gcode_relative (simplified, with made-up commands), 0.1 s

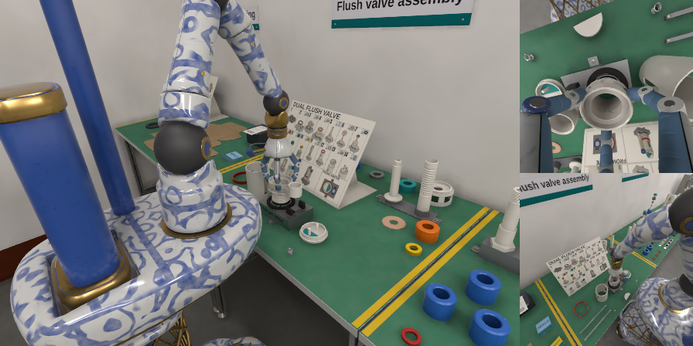R 389 108 118, -4 -3 -100, 70 71 -4, 68, tips 0 -40 144, 35 20 145, -39 23 146. Base. Camera -153 -575 593, 51 74 -45, 80 -60 -8

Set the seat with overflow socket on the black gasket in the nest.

G91 G1 X-0.4 Y0.2 Z-3.1 A0.0 B0.0 C0.0 S53.4
